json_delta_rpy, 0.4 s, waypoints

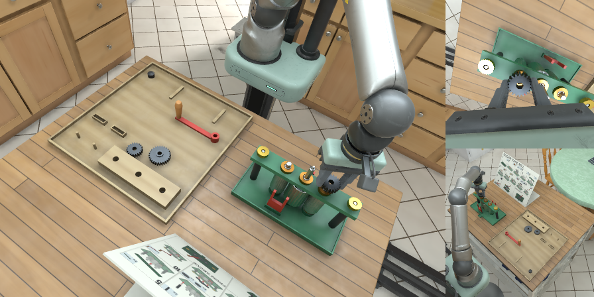R 490 407 169, 0 0 -100, 47 -88 0, 39. Base. Camera 924 331 718, -54 -25 -81, -54 84 10

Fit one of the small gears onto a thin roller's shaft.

{"arm": {"position": {"x": -0.6, "y": 0.0, "z": -9.8}, "grip": 0.27}}
